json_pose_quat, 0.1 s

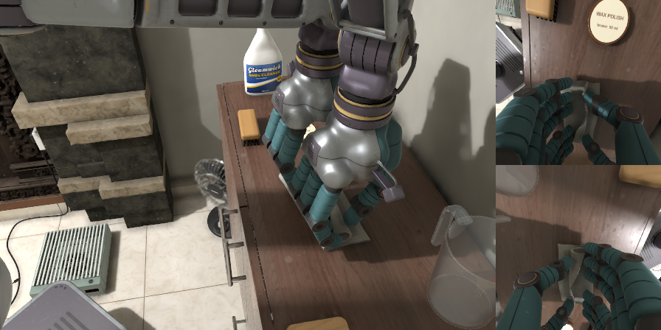R 580 -545 49, -1 2 -100, -81 59 2, 24, tips 0 -27 232, 37 25 234, 0 25 234, -37 24 234. L 666 -428 49, -2 2 -100, 81 -58 -3, 24, tips 0 27 232, 37 -25 235, 0 -25 234, -37 -24 234. Camera 97 -714 631, 58 46 -67, 59 -81 -4
{"right": {"position": [0.580, -0.545, 0.049], "rotation": [0.001, 0.454, -0.891, -0.010], "gripper": 0.024, "thumb": [0.000, -0.027, 0.232], "index": [0.037, 0.025, 0.234], "middle": [0.000, 0.025, 0.234], "ring": [-0.037, 0.024, 0.234]}, "left": {"position": [0.666, -0.428, 0.049], "rotation": [0.013, -0.890, -0.456, 0.004], "gripper": 0.024, "thumb": [0.000, 0.027, 0.232], "index": [0.037, -0.025, 0.235], "middle": [0.000, -0.025, 0.234], "ring": [-0.037, -0.024, 0.234]}}

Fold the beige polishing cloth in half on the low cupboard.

{"right": {"position": [0.582, -0.547, 0.052], "rotation": [0.000, 0.454, -0.891, -0.008], "gripper": 0.025, "index": [0.037, 0.024, 0.234], "middle": [0.000, 0.026, 0.235]}, "left": {"position": [0.668, -0.429, 0.053], "rotation": [0.010, -0.890, -0.456, 0.002], "gripper": 0.025, "index": [0.037, -0.024, 0.234], "ring": [-0.037, -0.025, 0.234]}}
